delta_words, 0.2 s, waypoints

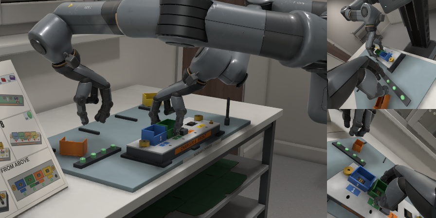R 23 410 1360, -2 100 -1, -86 -1 52, 33, tips 16 20 123, 26 70 124, 6 70 124, -14 43 56. L -153 354 1235, 0 100 0, -75 0 -66, 26, tips 17 -25 124, 25 -68 125, 6 -68 125, -13 -40 66. Base. Camera 476, 1 26 97, 100 -4 0

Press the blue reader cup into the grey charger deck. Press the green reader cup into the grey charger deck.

R left 3 down 3 tipaway 0 close 15t504533490i499483495m500485494r500500500 L left 3 down 2 tipaway 0 open 1t500500500i500500500m500500500r500500499 B500500500
